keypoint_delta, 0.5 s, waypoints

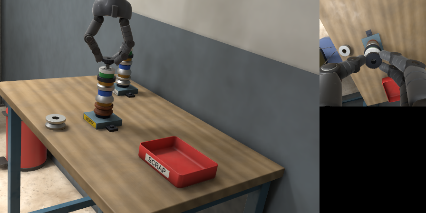R -115 283 1132, 0 100 1, 97 0 25, 29, tips 0 -26 176, 15 24 177, -15 26 178. Camera 497, 5 35 94, 99 -14 0

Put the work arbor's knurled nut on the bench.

R516478512514500509487500492t500512496i500491497m500489497
